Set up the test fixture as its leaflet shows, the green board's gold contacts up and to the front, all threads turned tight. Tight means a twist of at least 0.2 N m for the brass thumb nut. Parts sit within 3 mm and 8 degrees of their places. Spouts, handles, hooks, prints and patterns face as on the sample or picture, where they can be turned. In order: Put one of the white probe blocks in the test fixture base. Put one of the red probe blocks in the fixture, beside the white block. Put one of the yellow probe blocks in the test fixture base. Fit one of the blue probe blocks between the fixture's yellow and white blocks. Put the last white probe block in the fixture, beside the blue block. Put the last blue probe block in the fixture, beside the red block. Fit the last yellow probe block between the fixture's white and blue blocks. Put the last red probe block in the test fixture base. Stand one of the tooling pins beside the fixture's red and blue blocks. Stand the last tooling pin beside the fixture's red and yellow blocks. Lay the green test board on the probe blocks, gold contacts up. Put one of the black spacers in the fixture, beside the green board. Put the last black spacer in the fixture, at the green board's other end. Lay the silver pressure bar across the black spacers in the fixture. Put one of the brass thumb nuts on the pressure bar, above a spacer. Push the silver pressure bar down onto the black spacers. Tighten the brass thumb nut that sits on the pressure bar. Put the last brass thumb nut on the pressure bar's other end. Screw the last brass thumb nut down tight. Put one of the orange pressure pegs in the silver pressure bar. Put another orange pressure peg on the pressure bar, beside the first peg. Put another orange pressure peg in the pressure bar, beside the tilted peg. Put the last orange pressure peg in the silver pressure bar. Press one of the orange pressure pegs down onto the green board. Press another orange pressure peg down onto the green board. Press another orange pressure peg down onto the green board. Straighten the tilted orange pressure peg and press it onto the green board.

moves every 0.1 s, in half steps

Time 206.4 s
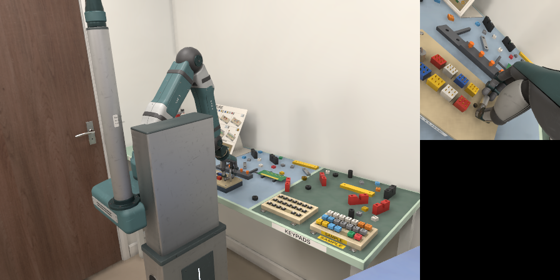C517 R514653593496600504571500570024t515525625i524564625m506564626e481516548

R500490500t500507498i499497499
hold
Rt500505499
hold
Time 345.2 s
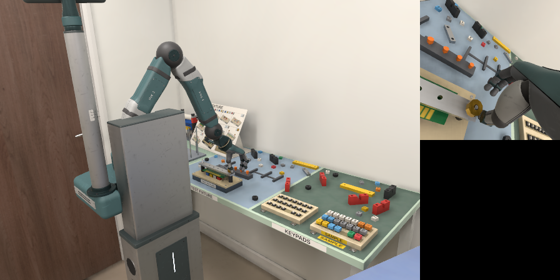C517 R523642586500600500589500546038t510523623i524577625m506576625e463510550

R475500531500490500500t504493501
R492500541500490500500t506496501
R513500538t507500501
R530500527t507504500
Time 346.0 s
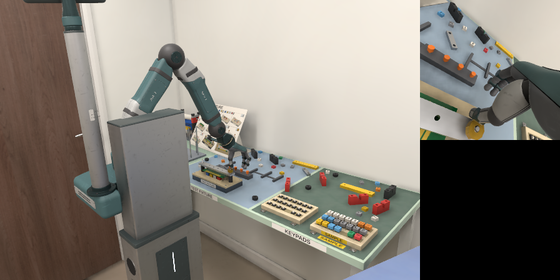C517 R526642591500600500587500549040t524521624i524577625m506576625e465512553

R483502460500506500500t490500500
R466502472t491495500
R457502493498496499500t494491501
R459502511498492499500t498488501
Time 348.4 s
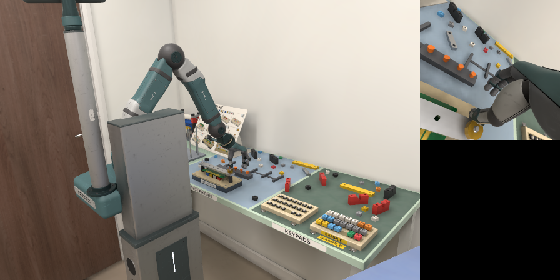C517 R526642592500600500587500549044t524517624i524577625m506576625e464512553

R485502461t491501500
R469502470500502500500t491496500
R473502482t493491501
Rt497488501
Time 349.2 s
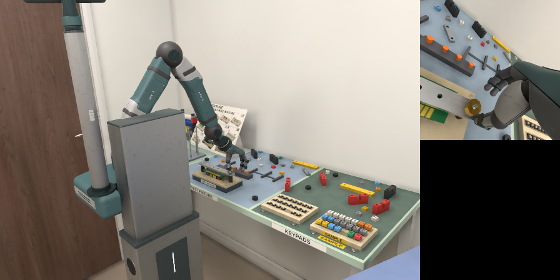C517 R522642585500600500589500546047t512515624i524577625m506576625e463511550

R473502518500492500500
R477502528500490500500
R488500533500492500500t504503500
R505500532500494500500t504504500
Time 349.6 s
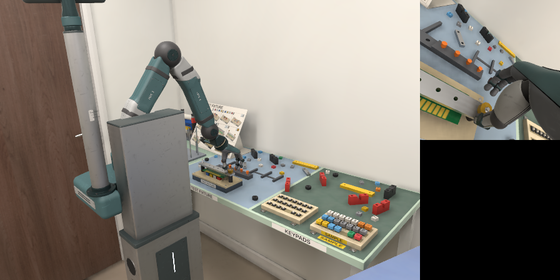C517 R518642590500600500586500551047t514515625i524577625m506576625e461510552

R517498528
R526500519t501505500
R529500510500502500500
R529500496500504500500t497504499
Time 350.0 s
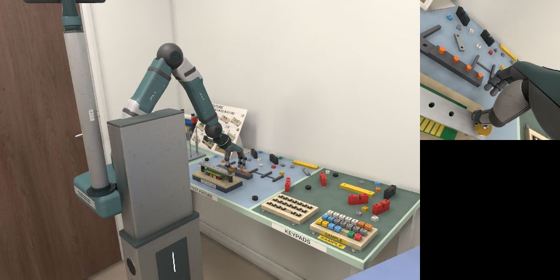C517 R522642594500600500585500552043t519518625i524577625m506576625e463512554

R527500484500506500500
R519500474500508500500t495501499
R507500468500508500500t494499500
R494500469t496497500
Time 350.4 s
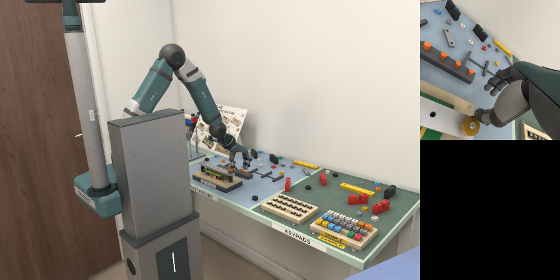C517 R527642590500600500588500548038t516523623i524577625m506576625e465512552

R483500472500504500500t496495501
R476502479500502500500t498493501
R469502489500498500500t500491501
R466502504500494500500t502492501
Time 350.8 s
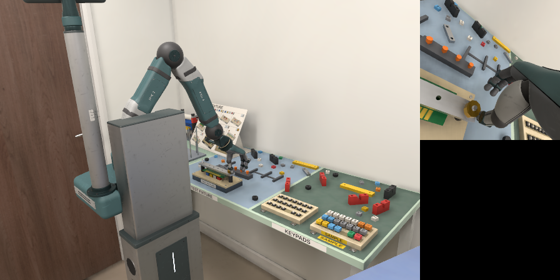C517 R522642585500600500588500547043t511519624i524577625m506576625e463511550

R472500513500494500500t503495501
R478500507500496500500
R482498498t502502500
R487498494
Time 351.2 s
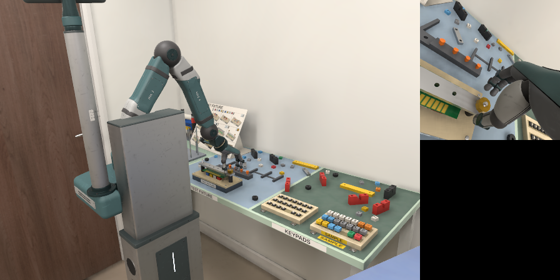C517 R517642587500600500587500549047t514514625i524577625m506576625e461510551

Rt501503500
hold
hold
R499500502497494498500t500504499i499498499m500498499
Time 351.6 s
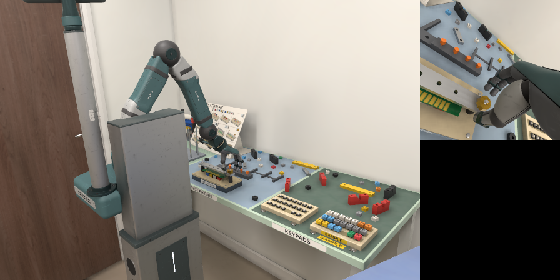C517 R516642586500600500587500549044t515517625i524577625m506576625e461509551

R496500502492486494500t501515497i499492499m500492498
R495500504488476489500t500505499i500498500m500498499
R493500503483470486500t501515497i500493499m500493498
R493500503481466485500t500496501i500501500m500501501
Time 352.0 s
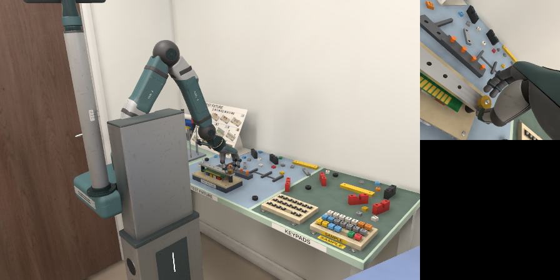C517 R516642586506600493580499560032t515525623i524572625m506572624e460509551

R494500506482466483500t500494502i500501501
R497500505486472486500t499491502
R496500502491482492500t500496501
R497500501495492497500t500500499
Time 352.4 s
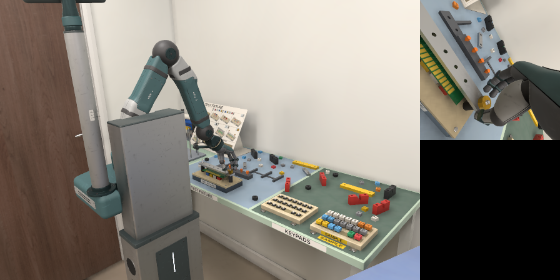C517 R515642587520597484564500577037t515520625i524572626m506572625e459509552

Rt500501499
hold
hold
Rt500504500i500494499m500496500
hold
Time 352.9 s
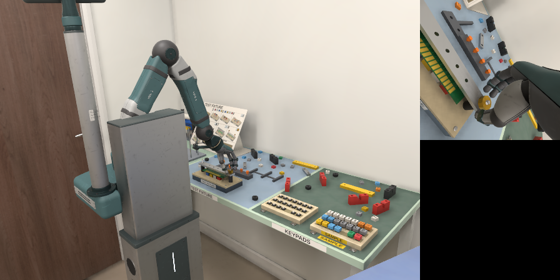C517 R515642587520597484563500578034t515522624i524571626m506571625e459509552

Rt500504500i500494500m500496500
Rt500503500i500496500m500496500
Rt500503500i500496500m500496500
Rt500503500i500495500m500496500
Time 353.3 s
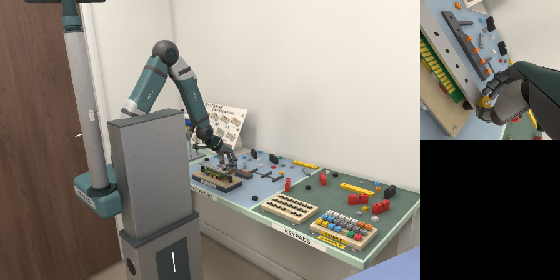C517 R515642587520597484563500578023t515526624i524564625m506566625e459509552

Rt500504500i500496500m500496500
Rt500499500i500496500m500496500
Rt500506499i500497499m500498499
Rt502522493i498489496m500491496
R498500499t504536485i497483493m499485492
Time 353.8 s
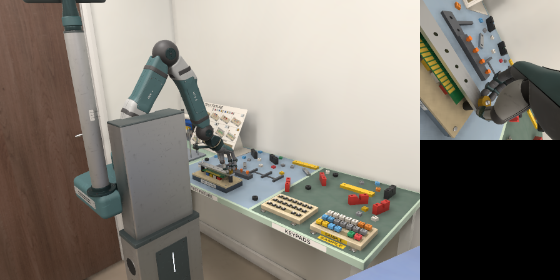C517 R515642587520597484563500578019t515528624i524562625m506562625e459509552

Rt505539481i496479491m499482491
Rt504539481i496477490m499482491
Rm500482491
Rt502537482
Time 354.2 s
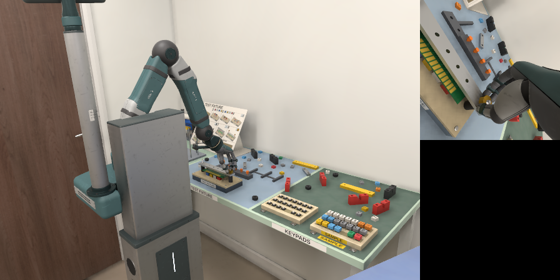C517 R515642587520597484563500577015t518531623i520561625m504562625e459509552

Rt501534485i500479492m501483492
Rt501535483i501478491
Rt500534484i500479492
R500500500502502501500t498528488i498485494m501486493
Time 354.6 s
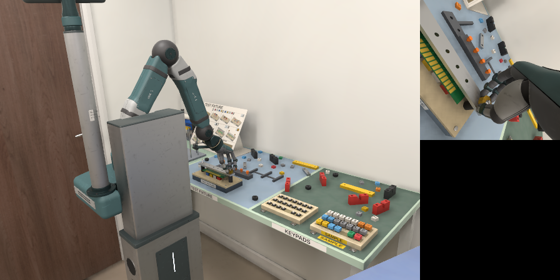C517 R515642587520597484563500578014t517531624i526558625m504561625e459509552

R503500499507512507500t499532486i495486494m501484492
R506498499513524513500t501536484i497483493m501482491
R507498497516532516500t501532486i497485494m500484492
R507498497518534517500i497486494
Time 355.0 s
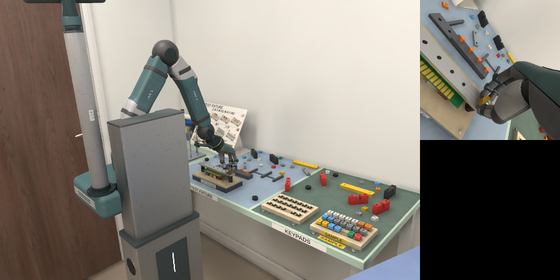C517 R515642587510599489574500567014t515530624i525557625m507562625e459509551

R504498498519534515500t501529488i497489495m499485493
R505498496518534512500t502533485i497486494m500484492
R503498495519532511500t503537483i497485493m500482491
R502498497519532511500t502533485i497487494m499484492
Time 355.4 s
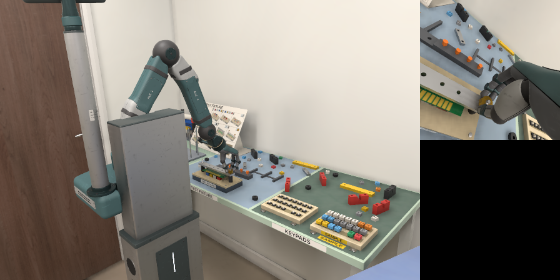C517 R515642587499600502588500547014t515530624i525557625m507562624e460509551

R502498497522534510500t503536483i496485493m498481491
R503498495523534508500t504538481i496485493
R502498494523532506500m499480491
R502498494523532506500i496484493
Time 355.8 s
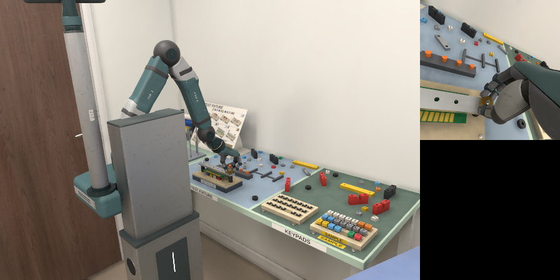C517 R516642587496598519597499524014t514530624i525557624m507562624e461509550

R501500496526532505500t505538481
R499498494524530504500
R499498494516518501500
hold
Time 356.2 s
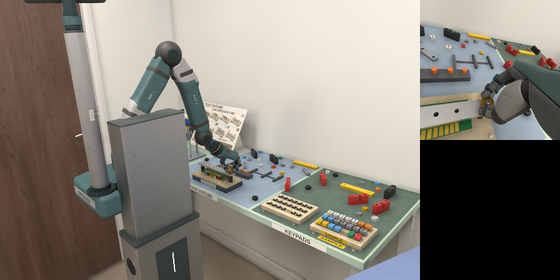C517 R516642587498594534600500506014t512531623i523558625m511563625e462510550

hold
Rt506529489i498487495m495483492
Rt502511497i499496498m498494498
Rt500499500i500501500m501501500
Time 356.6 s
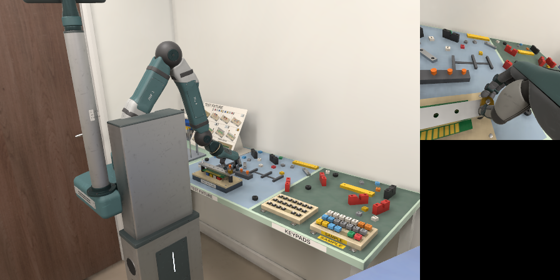C517 R516642587499594535600500505015t513530624i523558625m509563625e462510550

Rt499497500i500503500m502503500
Rt499496500i500505500m502505500
R500500500497498501500t501491500i500513500m500510500
R501500503482480498500t502493500i500514500m498507500
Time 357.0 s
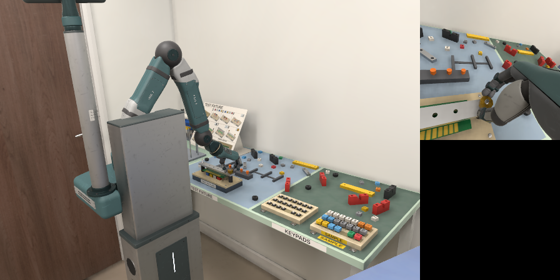C517 R516642586498594534600500505028t513524624i523565625m511569625e462510550

R501498506467460495500t502496500i500508500m497503500
R498498506462450492500t501500500i500502500
R497500508462446489500m498499500
R497500508464446486500m498500500
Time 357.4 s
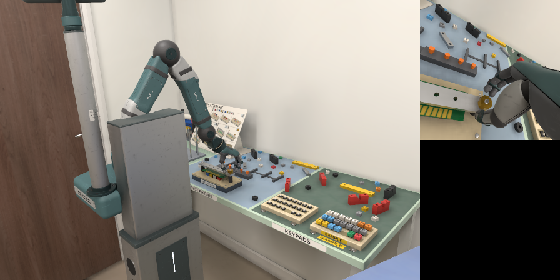C517 R516642586497599512594499533037t515521624i523573625m508573625e460509550

R496500507466446482500
R494500506468446479500
R492502504471446476500
R491502506472446470500
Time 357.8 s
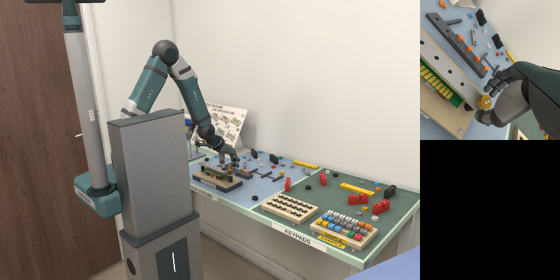C517 R515642586511599488574500568036t515521624i523573625m506573625e459509552

R491502503475450469500
R494502501484468480500
hold
hold
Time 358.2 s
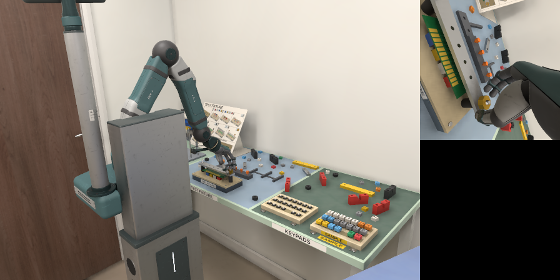C517 R515642587533593481551500586036t515521624i523573625m506573625e459509553

hold
R497500501500500500500t500504500i500496500m500495500
hold
R500500500t500504500i500495500m500495500
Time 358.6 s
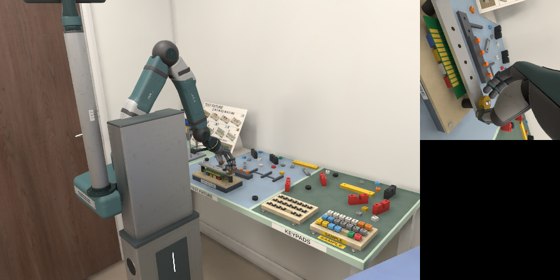C517 R515642587533593481551500586029t515524624i523569625m506568625e459509553

Rt500503500i500496500m500495500
Rt500503500i500496500m500495500
Rt500503500i500496500m500495500
Rt500503500i500495500m500495500
